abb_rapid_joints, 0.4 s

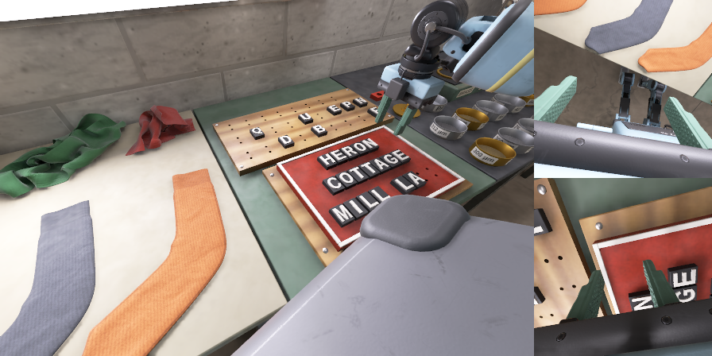R joints 125 95 -78 103 -87 101 -71, 389 -571 867, -1 0 -100, -98 19 1, 50. L joints 168 44 -83 104 -47 115 -108, 378 210 1134, 0 0 -100, 0 -100 0, 110. Torso joints 275. Base. Head -38 48. Camera 216 -48 1173, 53 -41 -74, -61 -79 0
T_ROB_R: MoveAbsJ [124.7,94.6,-78.5,102.9,-87.4,101.2,-70.7], vmax, fine, tool0;
T_ROB_R: g_MoveTo 49.8;
T_ROB_L: MoveAbsJ [168.3,43.5,-82.7,103.5,-47.3,115.2,-107.9], vmax, fine, tool0;
T_ROB_L: g_MoveTo 110.0;
Set_torso [274.8];
Set_base [0.0,0.0,0.0];
Set_head [-37.9,48.0];

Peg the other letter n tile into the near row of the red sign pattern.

T_ROB_R: MoveAbsJ [123.5,79.4,-76.2,74.6,-94.1,101.7,-84.5], vmax, fine, tool0;
Set_base [0.0,-0.1,0.0];
